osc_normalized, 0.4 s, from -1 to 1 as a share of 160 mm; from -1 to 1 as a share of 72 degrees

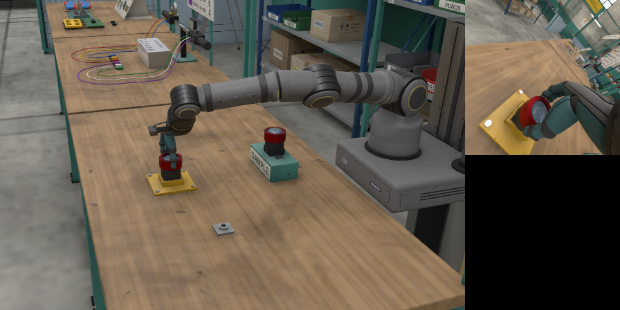R 645 -112 72, 0 0 -100, 6 -100 0, 52, tips 14 6 104, 20 71 105, 5 71 105. Base. Camera 887 1089 653, -29 -86 -42, -95 32 2

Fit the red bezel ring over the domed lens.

[0.003, -0.001, 0.000, 0.000, 0.000, 0.160, -0.38, 0.000, -0.109, 0.009, 0.009, 0.063, 0.003, -0.007, 0.060, 0.009, 0.000, 0.000, 0.000]
